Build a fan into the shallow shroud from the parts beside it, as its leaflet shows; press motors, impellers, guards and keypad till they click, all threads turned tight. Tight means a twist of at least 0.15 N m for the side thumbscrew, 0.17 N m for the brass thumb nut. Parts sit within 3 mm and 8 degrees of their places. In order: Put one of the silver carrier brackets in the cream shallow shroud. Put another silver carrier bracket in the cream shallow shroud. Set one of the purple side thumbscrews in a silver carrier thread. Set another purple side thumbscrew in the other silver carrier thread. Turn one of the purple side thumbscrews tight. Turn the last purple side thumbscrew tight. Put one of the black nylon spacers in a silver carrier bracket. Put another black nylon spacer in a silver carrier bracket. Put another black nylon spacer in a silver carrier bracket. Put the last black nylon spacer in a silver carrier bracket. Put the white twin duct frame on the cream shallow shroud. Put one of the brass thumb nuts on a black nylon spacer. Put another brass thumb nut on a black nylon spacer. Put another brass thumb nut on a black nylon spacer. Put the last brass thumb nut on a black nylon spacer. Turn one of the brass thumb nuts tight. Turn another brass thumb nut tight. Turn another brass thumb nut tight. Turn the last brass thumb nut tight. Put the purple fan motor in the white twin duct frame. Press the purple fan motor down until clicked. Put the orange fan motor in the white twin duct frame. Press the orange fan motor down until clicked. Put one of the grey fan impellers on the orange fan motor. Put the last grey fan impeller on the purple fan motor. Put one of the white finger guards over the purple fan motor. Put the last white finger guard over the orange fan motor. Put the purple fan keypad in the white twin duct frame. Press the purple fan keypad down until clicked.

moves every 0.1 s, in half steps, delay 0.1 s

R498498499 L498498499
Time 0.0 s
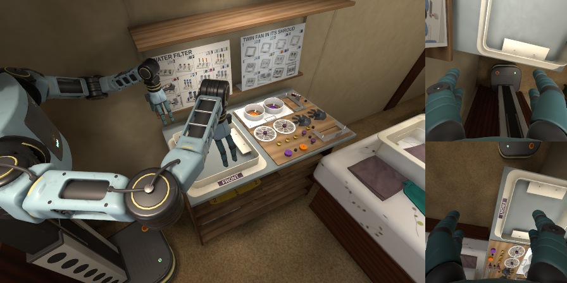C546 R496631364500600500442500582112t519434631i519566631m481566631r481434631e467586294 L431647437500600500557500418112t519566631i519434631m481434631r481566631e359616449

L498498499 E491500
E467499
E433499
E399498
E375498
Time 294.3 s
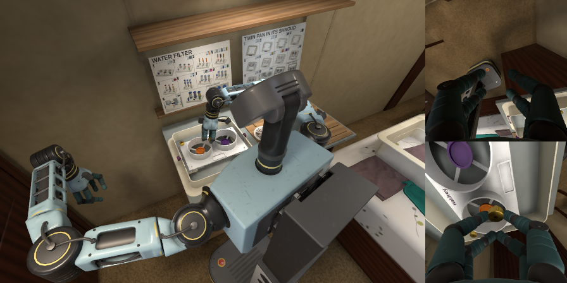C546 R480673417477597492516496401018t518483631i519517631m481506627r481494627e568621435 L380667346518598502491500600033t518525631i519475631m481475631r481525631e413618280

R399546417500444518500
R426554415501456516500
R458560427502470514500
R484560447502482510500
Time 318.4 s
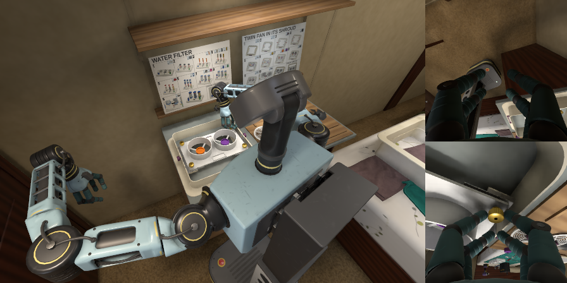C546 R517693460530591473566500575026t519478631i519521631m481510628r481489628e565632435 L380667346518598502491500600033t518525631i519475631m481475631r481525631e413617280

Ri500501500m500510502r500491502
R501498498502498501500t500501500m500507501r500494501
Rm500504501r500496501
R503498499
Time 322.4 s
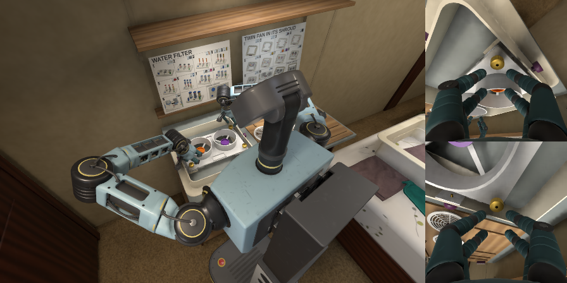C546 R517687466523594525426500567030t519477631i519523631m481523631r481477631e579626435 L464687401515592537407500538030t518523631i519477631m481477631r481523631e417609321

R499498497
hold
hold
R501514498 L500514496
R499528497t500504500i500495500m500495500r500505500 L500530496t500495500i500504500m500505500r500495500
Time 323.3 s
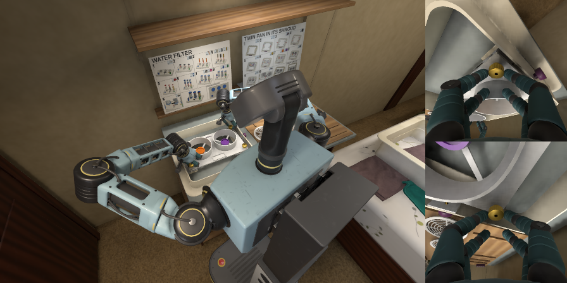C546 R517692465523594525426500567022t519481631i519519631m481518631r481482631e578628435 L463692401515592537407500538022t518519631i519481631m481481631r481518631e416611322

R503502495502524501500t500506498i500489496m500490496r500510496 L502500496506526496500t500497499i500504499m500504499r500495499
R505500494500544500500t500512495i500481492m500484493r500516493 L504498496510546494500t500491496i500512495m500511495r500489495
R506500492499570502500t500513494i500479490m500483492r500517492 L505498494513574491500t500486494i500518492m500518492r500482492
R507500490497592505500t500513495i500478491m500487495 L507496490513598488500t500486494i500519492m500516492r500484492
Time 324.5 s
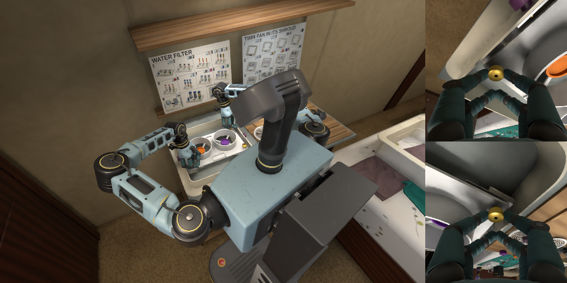C546 R517693460529592473567501574018t519483630i519517631m481506627r481494627e567631435 L466693396520598490547499589018t519516631i519483631m481494627r481505627e421619334

R489496495494628495500 L488500485496640503500
R491498495498630499500 L485496490481640493500
R490498497500630500500 L484496496474640494500
R492496498502630501500 L483498498477642497500
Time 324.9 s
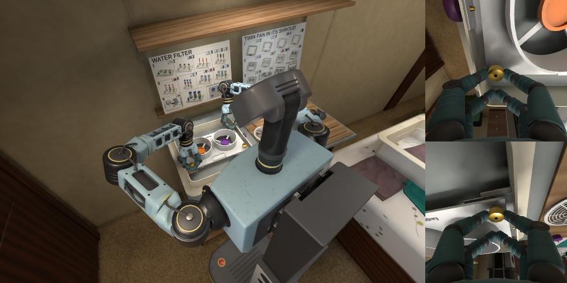C546 R514692459504589455600499508018t519483630i519517631m481506627r481494627e569634435 L464693394505597477596501527018t519516631i519482631m481494627r481505627e424619340

R493496501496630503500 L484498501486642502500
R494496504489630508500 L486500502495642502500e524488523
R495496506489632508500 L487500504499640502500
R495496506496630504500 L487500507502640501500
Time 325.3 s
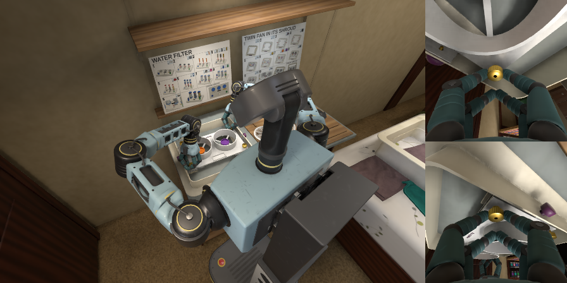C546 R512692460470588463578500437018t519483630i519517631m481506627r481494627e587635434 L460693394484595473585500448018t519515630i519482631m481494627r481505627e430620346

R495498506503624495500 L491500509504640497500
R495500506506614483500 L492500512504640493500t500489496m500509496r500491496
R495500506506598476500 L494500512503636490500
R495500504504580475500 L496502512500626491500
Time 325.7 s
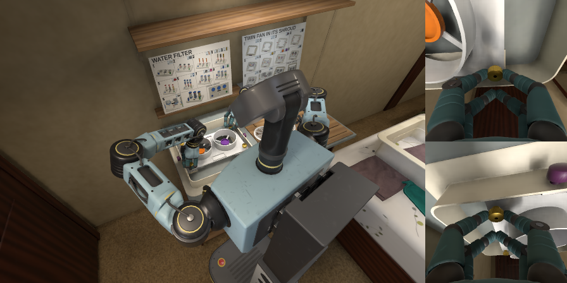C546 R510693462458590491518499402018t519483630i519517631m481506627r481494627e600634430 L458693396472596493522499402018t519515630i519482631m481494627r481505627e428617344

R496500503502552483500 L502500510502608501500
L505498507504588509500t500490496i500520492m500507496r500493496
L505498503505558512500i501519492
R501498498500502500500 Lm500507497
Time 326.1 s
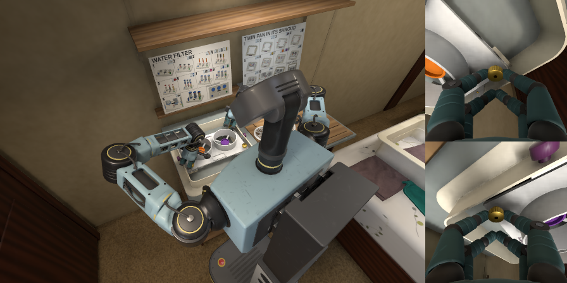C546 R510693463466594504488500401018t519483630i519517631m481506627r481494627e599632431 L458693399473596511462500408018t519516631i519482631m481494627r481505627e425616339

Lt500489496i501520491m500508496
L501500498t500488496i501522491m500509496r500491496
Lt500488495i501522490m500510495r500491495
hold
R501494498t500506498i500488496m500495498r500505498 L501496498501500498500t500494498i500511496m500505498r500495498
R502484496502496501500t500501500i500501500m500501500r500501500 L501492498499496497500t500500501i500499500m500499500r500500501
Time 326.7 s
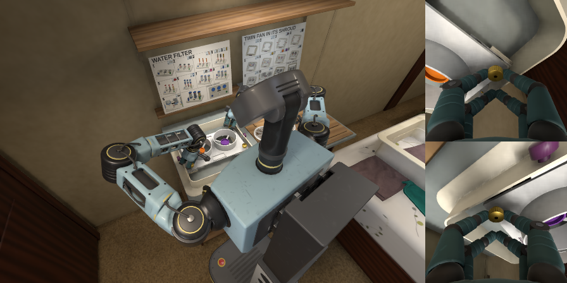C546 R510693463466594504488500401018t519483630i519517631m481506627r481494627e599632431 L459693399472595514455499411018t519516631i519482631m481494627r481505627e425615339

R502478496502484505500t500498500i500502500m500502500r500498500 L499490497498484495500t500502500i500498500m500498500r500502500
R503474495501468512500t500496500i500504500m500504500r500496500 L496490494496464489500t500504500i500496500m500496500r500504500
R505478491500448518500t500496500m500504500r500496500 L496494491498440490500t500506499i500494500m500491501r500511501e505500507
R503486490497426523500t500498500m500508501r500491501 L496498489500414496500i500495500m500489502r500512502
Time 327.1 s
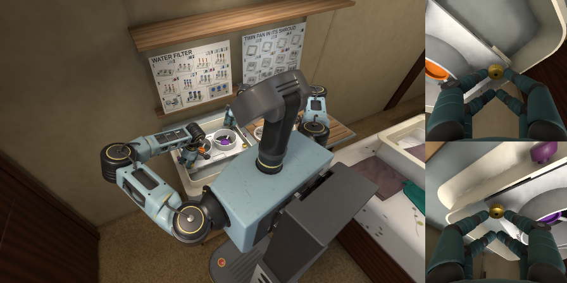C546 R510690463463593502495500400023t519481630i519520631m481508627r481492627e600632430 L459692399474596510462499407023t519519631i519480631m481491628r481507628e425615339

R505492491495408522500t500499501m500510503r500490503 L500500487500392504500t500502500i500499500m500490502r500511502
R505496489494394517500t500499501m500510503r500490503 L504498484499374511500m500492502r500508502
R505496489498386508500r500493502 L506500483499366511500
R505498487504382497500t500499500m500505501r500495501 L508502484499362506500m500497501
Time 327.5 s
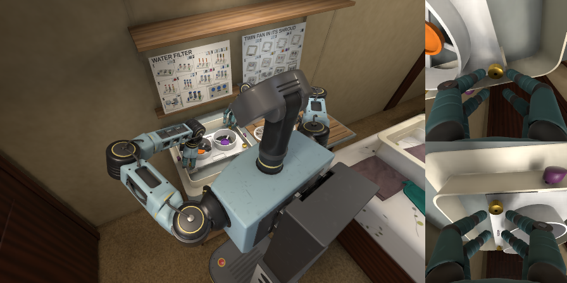C546 R511688461457588479542499409028t519478631i519522631m481518630r481482630e599634431 L458692397472596494519499402031t519523631i519476631m481480630r481520630e428616343

R504496488510380494500r500497501 L508502484501362503500e511516514
R505494489512380495500 L512498486500362500500e504512506
R509494491509380496500 L513496488503360499500r500501500
R512496495504380497500 L515496492507360499500
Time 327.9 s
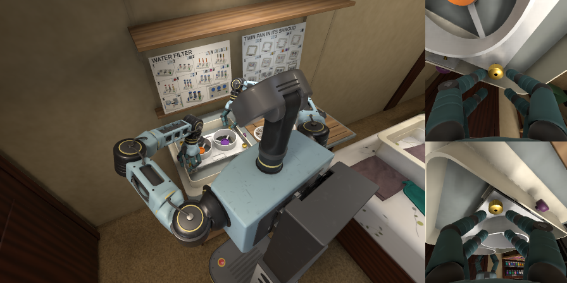C546 R513688459484589458594500465029t519477631i519523631m481522631r481478631e580634435 L460692394486595473589500454030t519523631i519477631m481478631r481522631e430619346

R511498496499380497500 L517500493518360500500
R509498500496380498500 L518502496527362505500
R509500500502380501500 L517502497527362509500e468484457
R510504498511380505500e472482497 L516500504515360505500
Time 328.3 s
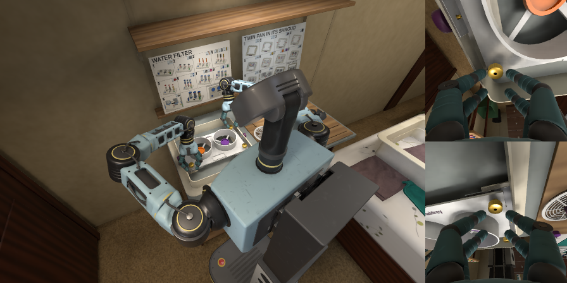C546 R515688459511589456597500525029t519477631i519523631m481522631r481477631e568633435 L464692394504597477597501524030t519523631i519477631m481478631r481523631e425619341

R513508500520380514500 L512496511499360493500
R516512504523380525500 L508490515488360476500
R514512507520382528500 L501486516484362461500
R509510509511382522500 L495480515489362452500
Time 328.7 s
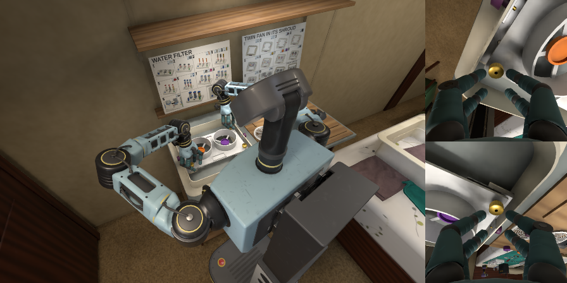C546 R517689460529593479557501582029t519477631i519523631m481522631r481477631e569631435 L466692395519598490549499587030t519523631i519477631m481478631r481523631e421617335

R504506511503382508500 L492480512497362453500
R497504510500382491500 L491486509505360464500e463494409
R495506511501384485500e488490501 L494492508505364482500e477472430
R494508508505390487500 L495496506501372498500e498444468
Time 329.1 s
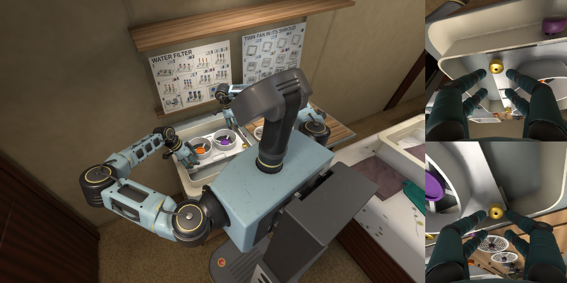C546 R518691463527596503492500600029t519477631i519523631m481522631r481477631e575630435 L466689399542589514470500595030t519523631i519477631m481478631r481523631e414620322

R495508509505404491500 L497504505493388505500
R499506506502422496500 L499516506489408508500
R498504504501444498500t500505500i500494500m500496501r500505500 L499522506489432508500t500495500i500505500m500504500r500496500
R499502502500464500500 L498522504491458504500
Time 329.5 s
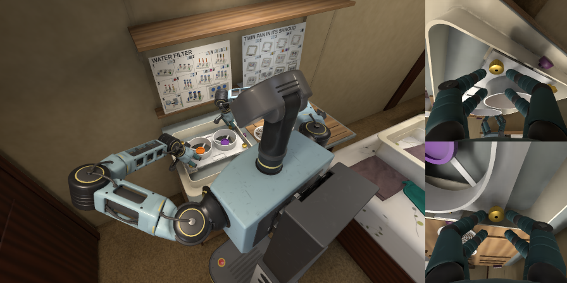C546 R517693465527594522438500578029t519477631i519523631m481522631r481477631e576628435 L464690400524590536417500555030t519523631i519477631m481478631r481523631e415611319

R498500499500484500500t500505500m500496500r500505500 L498514499t500495500m500504500r500496500
R499500497500498500500i500499500r500502500 L499506497499496502500t500501500i500505500m500504500r500496500
R502498496500516500500t500504499i500493498m500494498r500506498 L502500496503514499500t500501500m500504500r500496500
R503498495500534500500t500509497i500485494m500486495r500513495 L503498495509534496500t500496499i500504499m500504499r500496499
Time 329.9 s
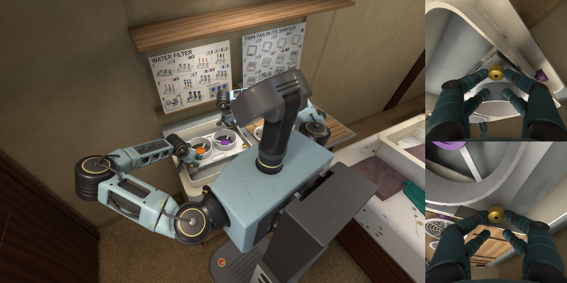C546 R517693465523594525426500568021t519482631i519519632m481519631r481482631e578628435 L464693401515592536408500539021t519519631i519481631m481482631r481519631e417610323

R504498493499556502500t500513494i500477490m500480491r500519491 L504498493512560490500t500490497i500512495m500510496r500489496
R505500489498580504500m500485493r500515493 L505498491513586488500t500485494i500519491m500517492r500483492
R506500488497602510500t500514494i500477490m500490495r500510495 L505496489509610491500i500520491r500484493
R507500486495618518500t500514495m500491496r500509496 L506498488503626499500t500485495i500521491m500511495
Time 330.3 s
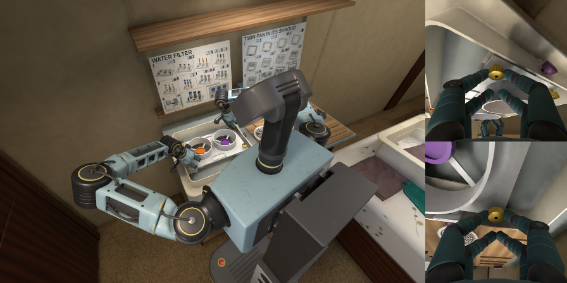C546 R517693465528594517448500585018t519483630i519517631m481506626r481494626e575629435 L465693400529589534423501564018t519518631i519483631m481492627r481508628e414615319

R505498482497626514500 L507498486498636513500m500508497
R500498482499628502500 L509502487496640529500t500486495
R495496484494630486500 L508504484501640543500e547484589
R490494488485630472500 L505506480509640549500e548472578
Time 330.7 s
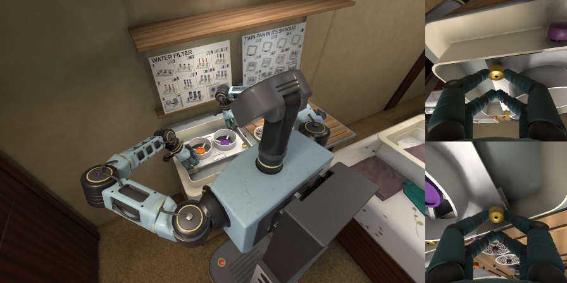C546 R518693462526596496516500599017t519483630i519517631m481506627r481494627e574631435 L466693398541591506488499599018t519517631i519483631m481494627r481506627e416622326

R487494491479630471500 L499504479515640541500e536472552
R488494492481628479500 L495504479515640528500
R489496495489628490500 L488500483504640509500
R489496495497630496500 L485498490487640495500
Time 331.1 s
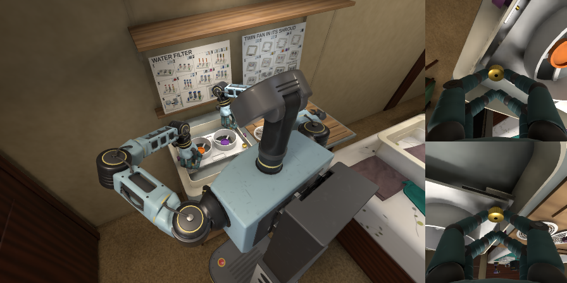C546 R516693460525590465580501560017t519483631i519517631m481506627r481494627e564634434 L466694395514598489564500577018t519517631i519483631m481494627r481506627e422617336

R491496495501630498500 L482496495475640492500
R490496497504630500500 L483496498473638495500
R491496500499630502500e602500493 L484498501482638500500e539498542
R492496503493632505500 L485498503490640502500
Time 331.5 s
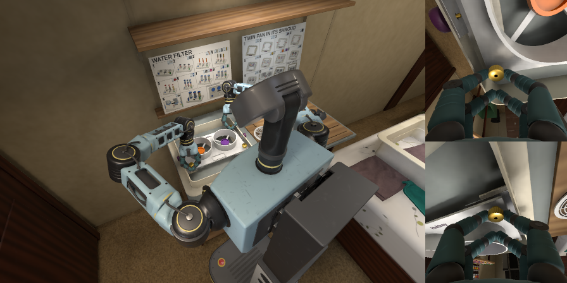C546 R514693459496590456599499489017t519483631i519517631m481506627r481494627e576636435 L462694393500596473600501506018t519517630i519483631m481494627r481506627e427620343

R495494506489632508500 L487498504497640501500
R495496506492630507500 L489500508498640499500
R495496506500626500500 L491500509501640498500
R495498506505620489500 L492500512503640495500
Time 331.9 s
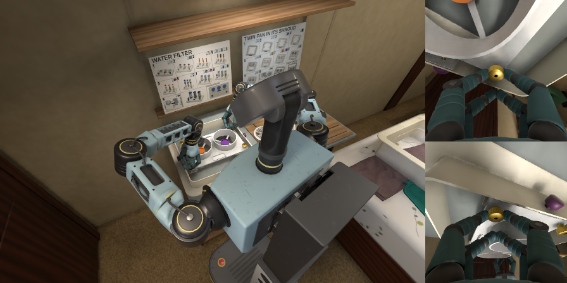C546 R511693460463588469564499423017t519483631i519517631m481506627r481494627e593636432 L459693395478595478573500431018t519516630i519483631m481494627r481506627e430618346

R495498506505608480500 L495500511503636490500
R495500504504592475500 L498502513502630487500
R498500504502566479500 L501500512501616494500e477490470
R499498502503538486500 L504498509502598505500
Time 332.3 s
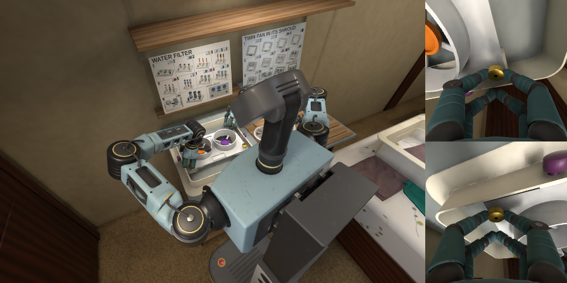C546 R510693462460592497504499400017t519483631i519517631m481506627r481494627e600634430 L458694397473596499502500400018t519516630i519483631m481494627r481506627e427616342

L506498505504572511500
R503498499501504498500 L506498501502542510500
hold
hold
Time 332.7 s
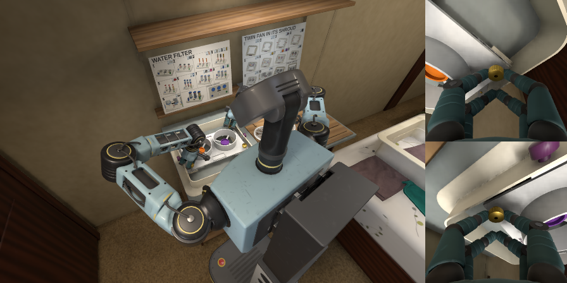C546 R510693463466594504487500401017t519483631i519517631m481506627r481494627e599633431 L458693399472595513456500410018t519516630i519483631m481494627r481506627e425614339

hold
R502488496500496500500t500510496i500483493m500493497r500507497 L502494496501494498500t500490496i500516493m500506497r500494497
R502480496501490503500t500504499i500494498m500498499r500502499 L500490496500488496500t500497499i500506498m500502499r500498499
R503472495502476510500t500499500i500501500m500501500r500499500 L498490495497472492500t500501500i500499500m500499500r500501500
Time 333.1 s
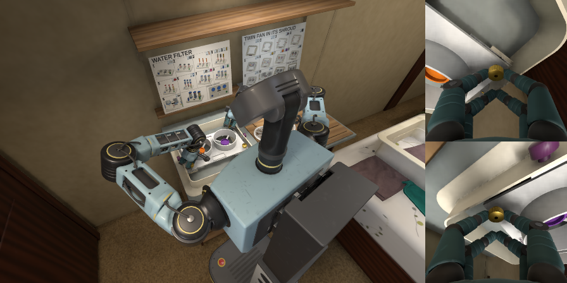C546 R510693463466594504488500401018t519483631i519517631m481506627r481494627e599633431 L458693399472595514454499411018t519517630i519483631m481494627r481506627e425614339

R504470493501460516500t500497500i500503500m500503500r500497500 L497492492495452488500t500503500i500497500m500497500r500503500
R505478489498436521500t500495500i500504500m500505500r500495500 L497494487497424492500t500505500i500495500m500495500r500505500
R505490489496416525500t500495500i500505500m500510502r500490502 L498498486500402500500t500505500i500495500m500489502r500510502
R505496491495400520500m500511503r500488503 L501500485501382507500t500503500m500488503r500511503
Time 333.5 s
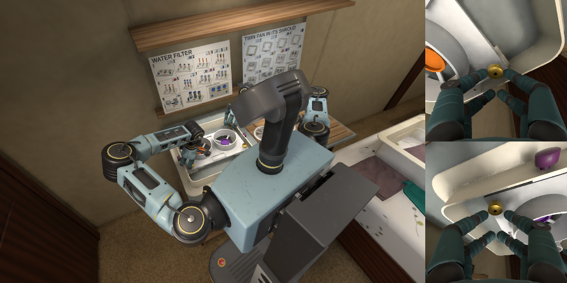C546 R511689462458591493514499401025t519479631i519521631m481510627r481490627e601633430 L458692398474597504484500401027t519521631i519478631m481490627r481510627e425615340

R505498491496388512500m500510503r500490503e437510522 L503500486499370511500i500499500m500490503r500510503
R505498489501382503500m500507502r500493502e415504526 L507500486498364508500m500493502r500507502e528512532
R505496487506380496500 L508502484497362505500e519510521
R506496488510380494500m500503501r500497501 L510500485499360502500
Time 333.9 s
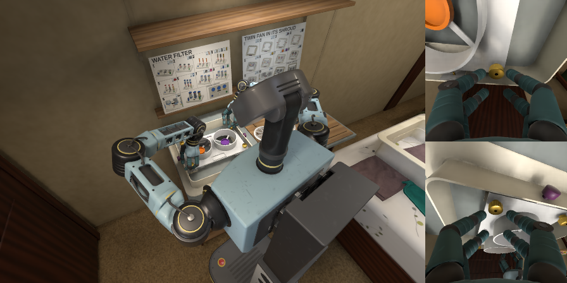C546 R512689460466587466571500429030t519477631i519524631m481521630r481479630e594635432 L459692396475595483555500417031t519523631i519476631m481479630r481521630e429617345

R507494490512380495500 L512496486502360501500m500498501
R508494493508380497500 L514496489507360499500r500501501
R509496496501380498500 L515498492513362500500
R510498498498380499500 L519502494523362503500
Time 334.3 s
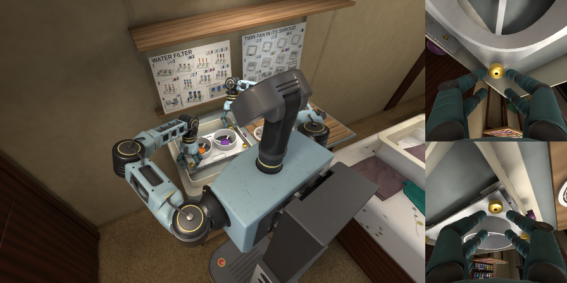C546 R514688459496590456600501491030t519477631i519524631m481523631r481477631e578634435 L462692394494596471599501484031t519523631i519476631m481477631r481523631e429618345

R509500500498380499500 L518502496529362506500e464484452
R512502499506380501500 L517500502521360506500
R512504499516382508500 L514496507509360500500
R513510502521382520500 L509494513492360485500
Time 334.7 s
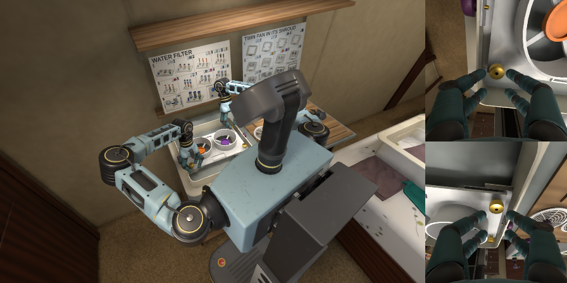C546 R516688459525590464582501557030t519477631i519524631m481523631r481477631e565633434 L465693394509599487580501560031t519523631i519476631m481477631r481523631e424617338

R513514505521382529500 L504488518484362469500
R512512508513380527500 L498482517485362454500
R508508511507380517500 L495480513492362449500e454518418
R501506512503382499500 L493482510501360458500
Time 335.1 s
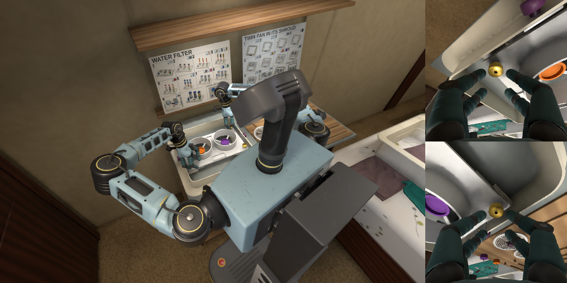C546 R518691462526596493526500597030t519477631i519524631m481523631r481477631e573631435 L466691397534594497511499599031t519523631i519476631m481477631r481523631e419619332

R496504512502382487500 L493490505506362471500
R494506508504388484500 L493496505503368490500
R494508508504396488500 L495500506496378503500
R496508507503412495500 L498510508491398509500
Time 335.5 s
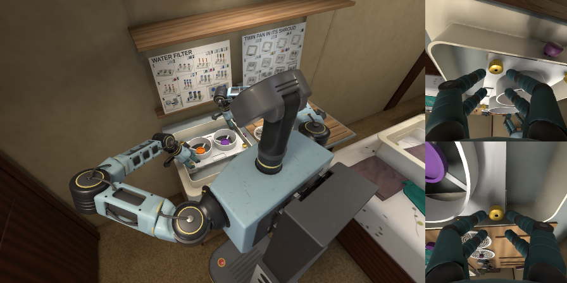C546 R517692464529595513459500591030t519477631i519524631m481523631r481477631e575630435 L464689400536588530436500577031t519523631i519476631m481477631r481523631e414617318

R497506505501432498500t500504500i500494499m500495500r500505500 L499520506488420510500t500496501i500505500m500505500r500494500e528450541
R498504504501456498500e509492500 L498522504490446506500
R500502500500476500500t500504500i500494500m500495500r500505500 L497518501494468504500t500495500i500505500m500506500r500494500
R501498498500492500500t500504500i500495500m500495500r500505500 L498510499497488501500t500495500i500505500m500505500r500496500
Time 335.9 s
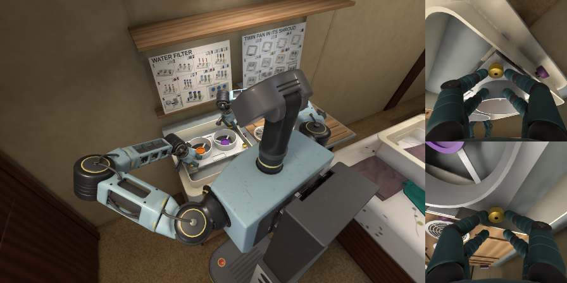C546 R517693465524594525428500569023t519481631i519519631m481519631r481481631e577629435 L464692401516592536409500542023t519520632i519480631m481480631r481518631e417608322

R502498496500504500500t499500500i500499500m500499500r500501500 L501504498500504500500t500496498i500506498m500505498r500495498
R503498495500524500500t500505498i500491497m500492497r500508497 L503500495506526496500t500492497i500513495m500512495r500488495
R503498495500544500500t500509496i500483493m500485494r500515494 L505498494510546494500t500488495i500521491m500518492r500482492
R505498491498570504500t500512495i500479490m500482491r500518491 L505496491513574491500t500487495i500521491m500516493r500484492
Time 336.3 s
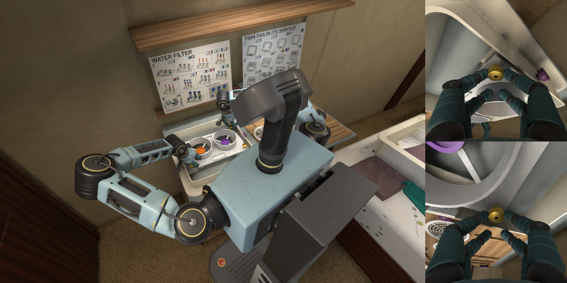C546 R517693465525594523431500573019t518483630i519518631m481513630r481486630e577628435 L464693401519591536411500546019t519517631i519482631m481489629r481510629e417608323

R505498489497592505500i500480491m500487494r500513494 L505496489512598490500t500486495i500521491r500489495
R507498486495610513500t500513496i500479492m500490496r500509496 L506496488505618494500
R506500483496622516500i500479491m500491496 L506498488498632504500
R503498481500628509500 L507500486496638521500
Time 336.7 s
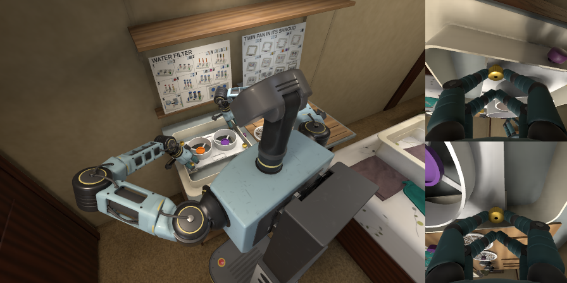C546 R518693463529596507478500598017t518483630i519517631m481506627r481494627e574630435 L465693399540589523450500586018t519516630i519483631m481494627r481505627e414617320

R498496481498630495500 L508502484497640537500
R492494485489630477500 L507504481505640547500
R488494489481630470500 L504504479514640547500e543472565
R488494492480630477500 L497504479516640535500e532478543
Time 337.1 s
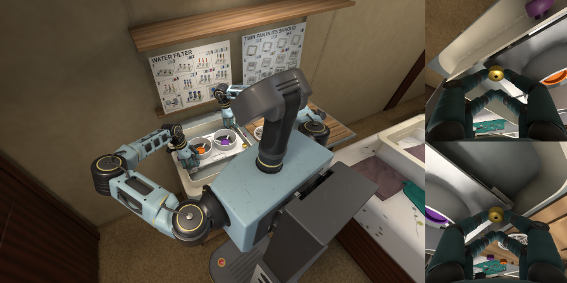C546 R517693460529593477560501580017t518483631i519517631m481506627r481494627e568633435 L466694396523597491538499592017t519516631i519483631m481494627r481505627e421618335

R488496492487628487500 L490502479511640519500e523488530
R490496493494628495500 L485498486495638502500
R489496495497630496500 L482496491479638492500
R491496495501630498500e581502503 L481496497472638493500
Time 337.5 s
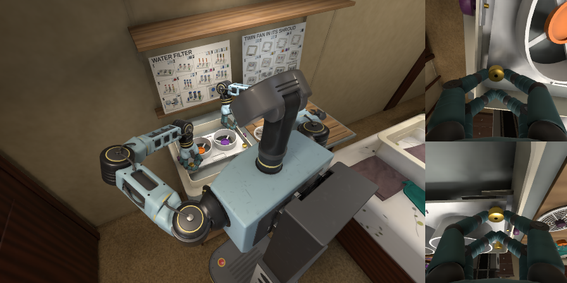C546 R515693459512590457596500527017t518483631i519517631m481506627r481494627e567635434 L464694394507598483589501545017t519517631i519483631m481494627r481505627e424617338

R490496497503630499500 L482496500477640497500
R491496500496630503500 L483498503487640500500
R492494503489632508500 L485498503495640502500
R493496505491632509500 L486498506497640501500
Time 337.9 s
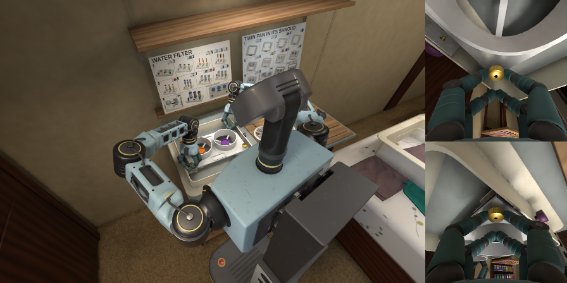C546 R512693460475589462583500445017t518483631i519517631m481506627r481494627e587636434 L461694394486595473590500456017t519516631i519483631m481494627r481505627e430619346

R495496506496630504500 L487498507500638500500e503482499
R494496504503624495500 L490500511502638496500e491480487
R493498505505614485500 L492500512502638492500
R494500504505598478500 L494500512501632489500
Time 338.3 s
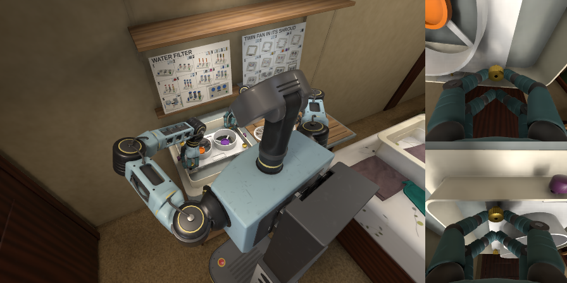C546 R511693461457589484532499405017t518483631i519517631m481506627r481494627e599636431 L459694396472595488539500408017t519516631i519483631m481494627r481505627e430616345

R495500504504580475500 L496500512500624491500
R496500503500552482500 L500500509500606500500
L504498506504588509500
L504498502504556511500
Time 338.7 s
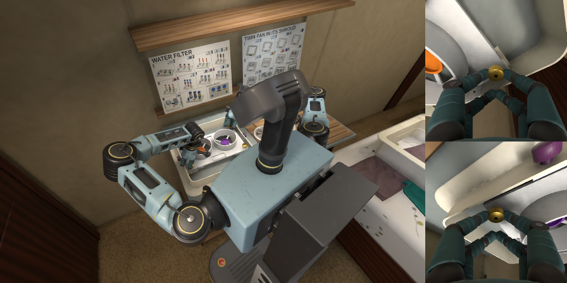C546 R510693463465594503489500401017t518483631i519517631m481506627r481494627e599633431 L458694399474596508471500404017t519516631i519483631m481494627r481505627e426615340

R501498498501502498500i499479491
Ri499479491
Ri499479491
Ri499479491
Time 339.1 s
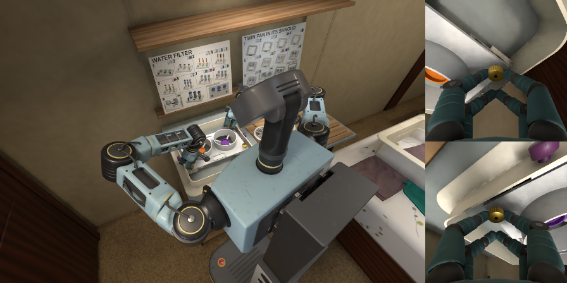C546 R510693463466594504487500401017t518483631i519517631m481506627r481494627e599633431 L459694399472595514454499411017t519516631i519483631m481494627r481505627e425614339

Ri498479491
R502492496500498500500t500507498i499489496m500495498r500505498 L499496497501498498500t500493498i500511496m500505498r500495498
R502484496501494503500t500499500i500499500m500501500r500501500 L501490498499496497500t500501500i500501500m500501500r500501500
R502476496501484507500t500498500i500502500m500502500r500498500 L499488497498482495500t500502500i500498500m500498500r500502500
R503472495501470512500t500496500i500504500m500504500r500496500 L497490496496464489500t500504500i500496500m500496500r500504500
R502478492500448518500t500494500i500505499m500509501r500490501 L497496492498440490500t500505499i500494499m500491501r500509501
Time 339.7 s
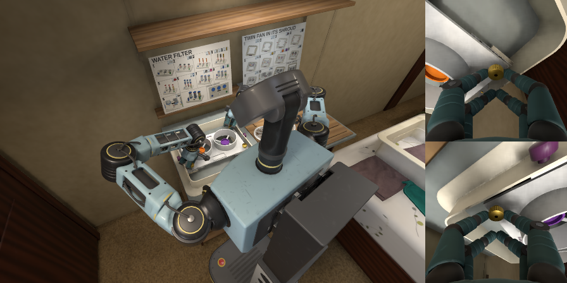C546 R510692463465594503491500400021t518482631i519519631m481507628r481493628e600633430 L458693399473596512457500410021t519518631i519481631m481493627r481507628e425614339

R503488490497426523500t500496500i500503500m500511503r500488503 L497498487500414496500t500505500i500496500m500489503r500512503
R505492491494408524500i500502500m500511503r500489503 L499500484500392504500t500502500i500499500m500489503r500511503e525504531
R507496490494394517500m500508502 L504498484499374511500m500492502r500508502e533500537
R505496489498386508500m500505501r500495501 L506500483497366510500m500495501r500505501
